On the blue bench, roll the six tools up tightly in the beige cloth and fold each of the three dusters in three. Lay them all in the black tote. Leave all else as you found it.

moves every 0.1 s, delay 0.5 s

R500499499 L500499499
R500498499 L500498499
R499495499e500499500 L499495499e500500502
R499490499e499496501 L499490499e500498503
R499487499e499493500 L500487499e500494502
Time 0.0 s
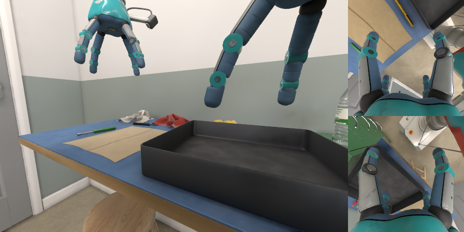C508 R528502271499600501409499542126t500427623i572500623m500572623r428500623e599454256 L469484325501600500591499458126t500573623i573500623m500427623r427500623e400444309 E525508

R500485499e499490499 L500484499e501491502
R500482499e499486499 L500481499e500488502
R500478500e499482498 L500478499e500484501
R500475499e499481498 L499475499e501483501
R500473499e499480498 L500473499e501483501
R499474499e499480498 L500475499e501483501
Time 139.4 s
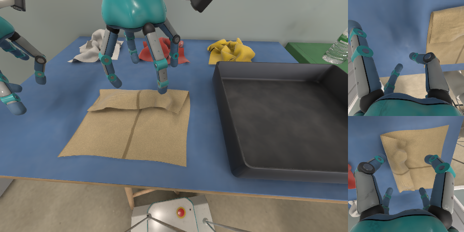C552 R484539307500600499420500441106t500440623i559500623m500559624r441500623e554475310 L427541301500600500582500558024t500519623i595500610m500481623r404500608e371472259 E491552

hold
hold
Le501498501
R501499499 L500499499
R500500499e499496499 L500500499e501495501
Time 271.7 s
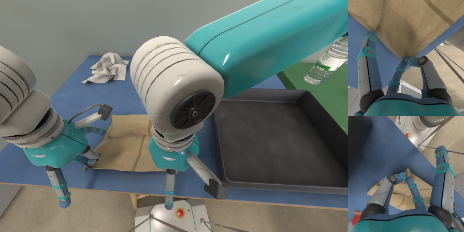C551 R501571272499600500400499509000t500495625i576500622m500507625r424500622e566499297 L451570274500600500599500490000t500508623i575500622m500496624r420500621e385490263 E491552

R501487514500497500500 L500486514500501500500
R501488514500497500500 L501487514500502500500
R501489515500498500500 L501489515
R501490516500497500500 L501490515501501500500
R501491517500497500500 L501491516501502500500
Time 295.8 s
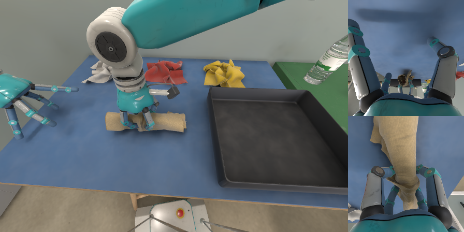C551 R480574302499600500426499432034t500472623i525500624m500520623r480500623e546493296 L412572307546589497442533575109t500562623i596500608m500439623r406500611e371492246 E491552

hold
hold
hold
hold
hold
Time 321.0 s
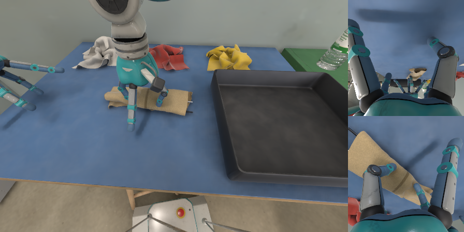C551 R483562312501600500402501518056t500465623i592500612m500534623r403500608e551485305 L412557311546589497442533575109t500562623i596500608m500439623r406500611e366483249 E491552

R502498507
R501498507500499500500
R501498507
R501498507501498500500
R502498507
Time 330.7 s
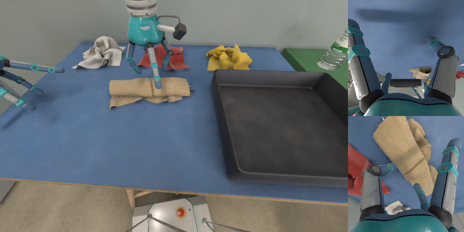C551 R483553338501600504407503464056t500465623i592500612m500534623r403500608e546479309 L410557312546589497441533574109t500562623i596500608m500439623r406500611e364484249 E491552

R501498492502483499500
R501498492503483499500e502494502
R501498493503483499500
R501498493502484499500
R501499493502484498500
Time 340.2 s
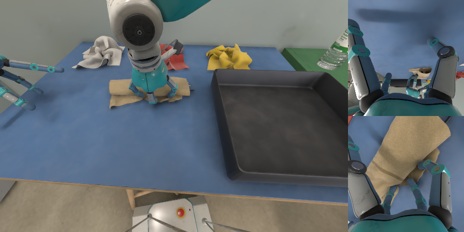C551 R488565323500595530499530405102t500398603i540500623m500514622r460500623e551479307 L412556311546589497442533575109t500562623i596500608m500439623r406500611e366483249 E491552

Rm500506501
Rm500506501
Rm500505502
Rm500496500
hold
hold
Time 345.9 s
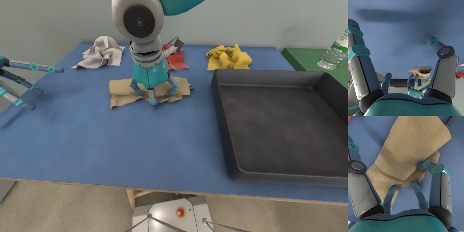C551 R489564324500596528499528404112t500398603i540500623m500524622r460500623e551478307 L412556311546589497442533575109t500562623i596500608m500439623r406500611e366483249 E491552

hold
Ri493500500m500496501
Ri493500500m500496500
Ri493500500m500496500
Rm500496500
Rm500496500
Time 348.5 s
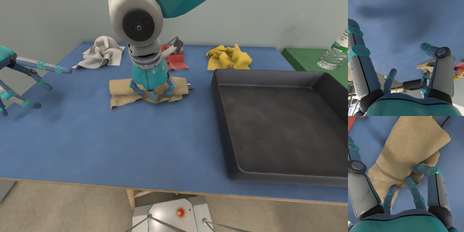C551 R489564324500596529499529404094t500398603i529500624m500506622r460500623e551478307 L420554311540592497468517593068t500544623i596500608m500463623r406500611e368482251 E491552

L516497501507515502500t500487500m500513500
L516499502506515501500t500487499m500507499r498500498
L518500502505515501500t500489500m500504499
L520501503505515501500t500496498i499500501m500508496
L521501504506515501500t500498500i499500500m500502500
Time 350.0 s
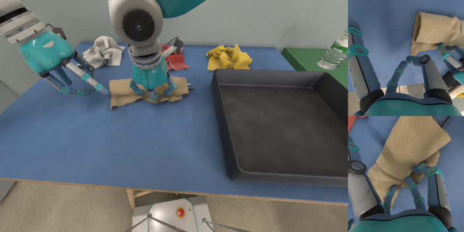C551 R489564324500596529499529404094t500398603i529500624m500506622r460500623e551478307 L448553315530595499553484583000t500509621i596500608m500495621r407500612e382485267 E491552

L515511501502506500500
L509511500
L503510500
hold
L500500500
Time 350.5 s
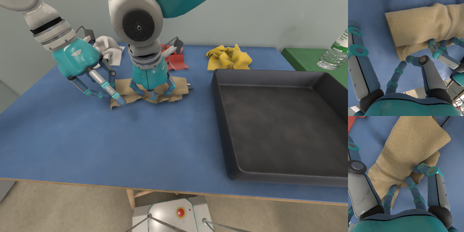C551 R489564324500596529499529404094t500398603i529500624m500506622r460500623e551478307 L459558317529596499569479570004t500510623i596500608m500491623r404500608e390489272 E491552

hold
hold
L500499500500498502500
L499499501499496505500
L498499502499494507500
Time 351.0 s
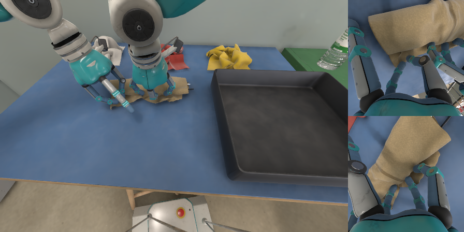C551 R486565326500596529500529404094t500398603i529500624m500506622r460500623e549479310 L459563319530596500569479569006t500510623i596500608m500490623r404500608e390492274 E491552

L498500502498492509500
L498501502499492508500
L499501501499495505500
L499503499499498503500
L500503499500499501500
L500502499
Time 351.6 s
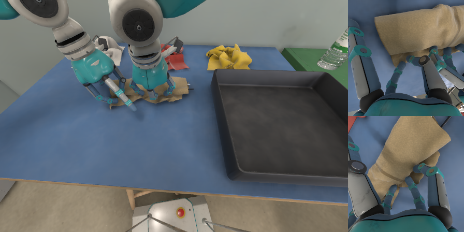C551 R486565326500596529500529404094t500398603i529500624m500506622r460500623e549479310 L458564320520598500565487575006t500510623i596500608m500490623r404500608e393491276 E491552

L500501499
hold
hold
Rm500504500
Lm500498502
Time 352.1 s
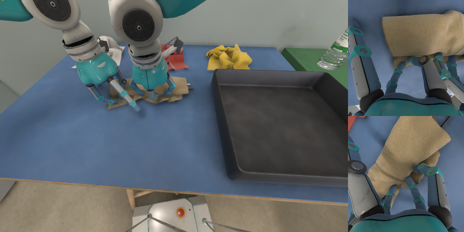C551 R489564324500596529499529404094t500398603i529500624m500506622r460500623e551478307 L460565319515599500562491578004t500510623i596500608m500492622r404500608e397491276 E491552

Rm500509504 Lm500497502
Rm500509504
Rm500509503
Rm500510503 Lm500496502
Rm500510503
Rm500510503
Ri499500499 Lm500495502
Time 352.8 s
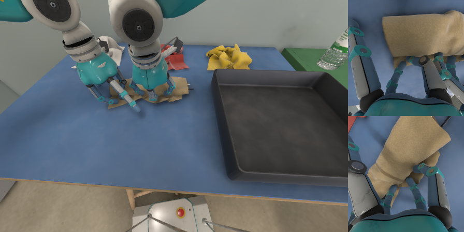C551 R489564324500596529499529404101t500398603i529500624m500513625r460500623e551478307 L460565319515599500562491578004t500510623i596500608m500492622r404500608e397491277 E491552

Rm500510502 Lm500495503
Ri499500498
Lm500495503
Ri500500499m500510502 L500501499m500494503
Ri501500501
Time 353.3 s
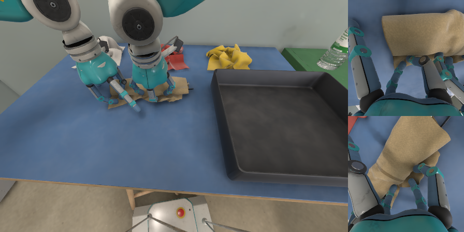C551 R489564324500596529499529404105t500398603i528500624m500517626r460500623e551478307 L460565319515599500562491578005t500510623i596500608m500492622r404500608e397491277 E491552

hold
R501501499499500500500m500510502
R501502501495500500500
R500504503491500500500 Lm500493503
R500504503492500500500i500500501
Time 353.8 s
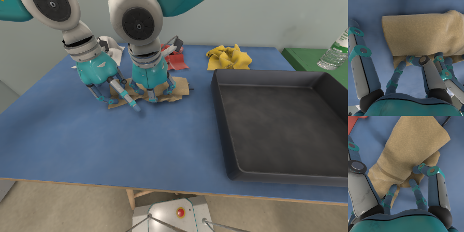C551 R489564324500596529499529404107t500398603i528500622m500519626r460500623e551478307 L460564319515599500562491578005t500510623i596500608m500491623r404500608e397491277 E491552

R501503502496500500500i499500501m500510502
R501503502498500500500i499500501 Lm500493503
R500503502
R500502502m500510502 Lm500492503
R501502502499500500500i500500499
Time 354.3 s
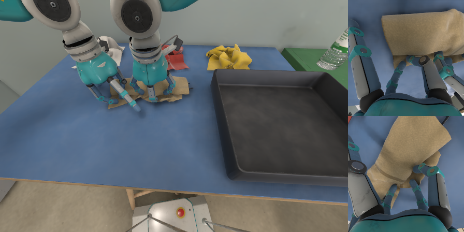C551 R489564325500598520499520402109t500398603i528500623m500521625r460500623e552479307 L460564319515599500562491578005t500510623i596500608m500491623r404500608e397491277 E491552

R501502503m500510502
hold
R500503502500500500500i501500500m500510502
R500503503
R500503503499500500500m500510502
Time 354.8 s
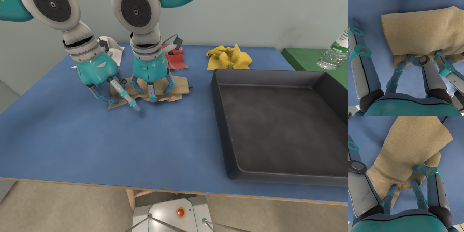C551 R489564326500598518499518402112t500398603i528500624m500524625r460500623e552480307 L460565319515599500562490578005t500510623i596500608m500491623r404500608e397491277 E491552

R500503503i501500501
Rm500510501
R501503502m500510501
R501503503500500500500i502500501
R501503503m500510501
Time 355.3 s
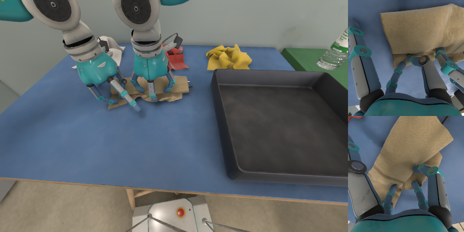C551 R489564328500599516498516401117t500398603i528500623m500528626r460500623e552480307 L460564319515599500562490578006t500510623i596500608m500490623r404500608e397491277 E491552

R500503502m500510501
R500503502500499500500i503500501m500510501
R501503503 Lm500492504
R501503503500500500500m500510501
R501503503m500510501r500500499
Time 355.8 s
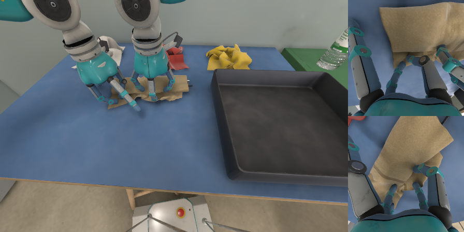C551 R489564329500599515498515401120t500398603i528500623m500532626r460500623e552480307 L460564319515599500562490578006t500510623i596500608m500490623r404500608e398491277 E491552

R501503503500500500500m500510501
Rr499500499
Rm500510500r498500500
Rr498500501
Rr499500501 Lm500492503
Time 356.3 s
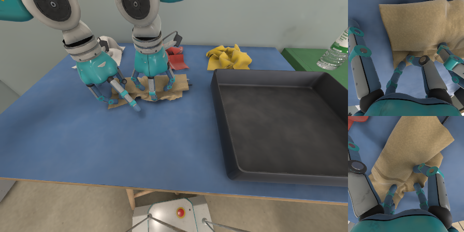C551 R489564330500599514499514401124t500398603i528500623m500536626r461500623e552480307 L460564319515599500562490578006t500510623i596500608m500490623r404500608e398491277 E491552

Rm500510500r500500501
Rr500500501
Rr500500501
Rm500510500
Rr499500501
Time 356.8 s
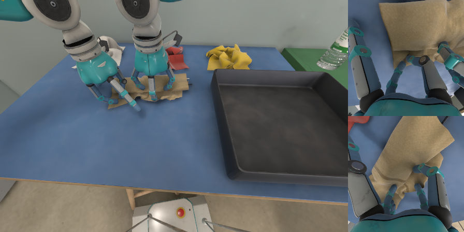C551 R489564330500599514499514401126t500398603i528500623m500538625r461500623e552480307 L460564319515599500562490578006t500510623i596500608m500490623r404500608e398491277 E491552

R501503501499500500500m500510500r498500501
R501503502498500500500r497500500
R500503503498500500500m500510500
Ri501500501m500510500r499500499
R501502501i499500500m500509500r501500499
R500502501
R500503501500500500500m500508500
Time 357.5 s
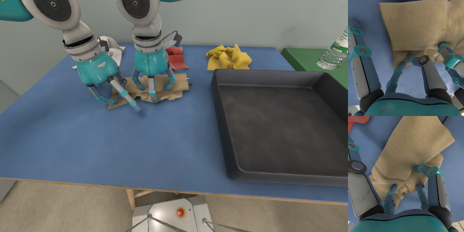C551 R489564330500599513499513401126t500398603i528500623m500543625r461500624e551481307 L460564319515599500562490578006t500510623i596500608m500490623r404500608e398491277 E491552

Rm500508500
R500502500m500507500
R500502501500500500500
R500502501m500507500
R500502501
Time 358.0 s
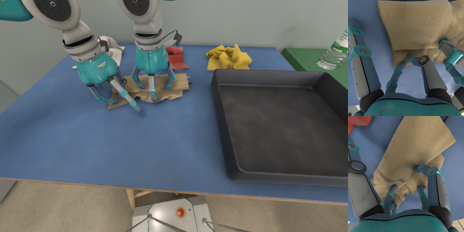C551 R489564332500599511499511401126t500398603i529500624m500548625r460500623e551481306 L460564319515599500562491578006t500510623i596500608m500490623r404500608e398491277 E491552

R500502501m500506500
R500502501500500500500m500506500
R500502501m500506500
R500502501m500506500
R500502501m500506500
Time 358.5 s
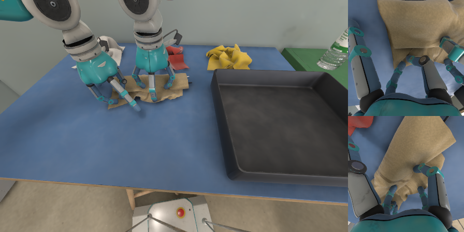C551 R489564332500599510498510401126t500398603i529500623m500551625r460500623e551481306 L460564319515599500562490578006t500510623i596500608m500490623r404500608e398491277 E491552

R500502501500499500500
R500502501m500506500
R500502501500500500500
R500502501
R500502501m500506499
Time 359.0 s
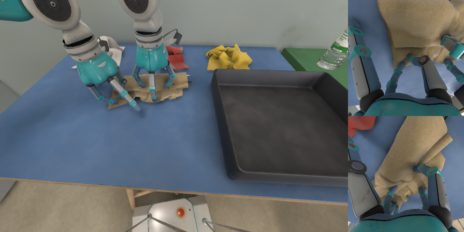C551 R489564333500600510498510400126t500398603i528500623m500554625r460500623e550482306 L460564319515599500562490578006t500510623i596500608m500490623r404500608e398491277 E491552

R500502501
R500502502
hold
R500502501500500501500m500504500
Rm500504500
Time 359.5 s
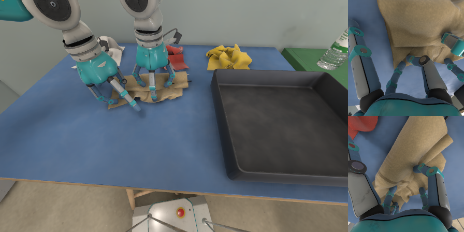C551 R489564334501600509499509400126t500398603i528500623m500556625r460500623e550482306 L460564319515599500562490578006t500510623i596500608m500490623r404500608e398491277 E491552

hold
Rm500505499 Lm500493504
R501502501
hold
hold
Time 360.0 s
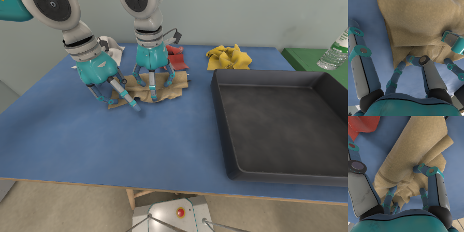C551 R489564335500600508499508400126t500398603i528500623m500559625r460500623e550482306 L460564319515599500562490578006t500510623i596500608m500490623r404500608e398491277 E491552

R500499500 L500500499m500492503
R500497498 L500497499
R501495497m500503500 L499494499
R501493496e501492502 L500492499
R500493496m500502500e499493502 L500492499m500502499
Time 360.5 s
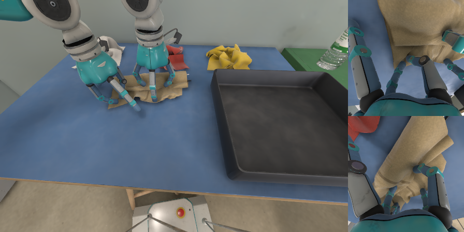C551 R489564335500600508499508400126t500398603i528500623m500561625r460500623e550482306 L460564319515599500562490578006t500510623i596500608m500491624r404500608e397490277 E491552

R500494496m500503500 L500494499m500506497
L500496499
Rm500503499 Lm500504498
Rm500504499
hold
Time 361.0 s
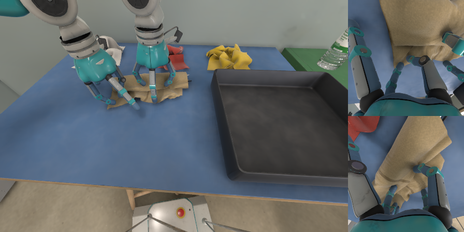C551 R486563336500600509500509400126t500398603i528500624m500565625r460500623e548480309 L457563320515599500561491579013t500510623i596500608m500484626r404500608e395490278 E491552

hold
Rm500502499
hold
Rm500501500
R500497499500502500500t500529519i550500496m500492500r458500496 L500499499500501500500t500508500m500493500
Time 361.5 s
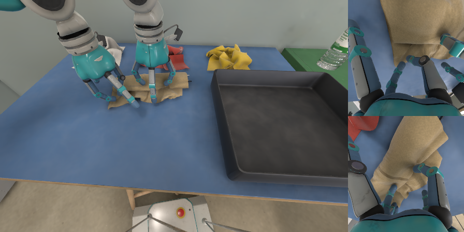C551 R486563335500600509500509400126t500398603i528500624m500570624r460500623e549480310 L457562320515599500561491578007t500510623i596500608m500490623r404500608e394489278 E491552

R501494498499505500500t500541520i568500485m500487500r443500486 L499497499500503501500t500511500m500490500
R502489496497508500500 L499495498501505503500m500490500
R504486494496512500500t500524504m500489500 L499494497501506504500
R506485493496515500500t500515501m500488500 L499494497501508504500
R507486492496515500500t500511500m500488500 L498493497501509504500
R507489493497515500500t500505500m500488500 L498493497500509504500
R505494495498516500500t500503500m500488500 L498493497500508504500
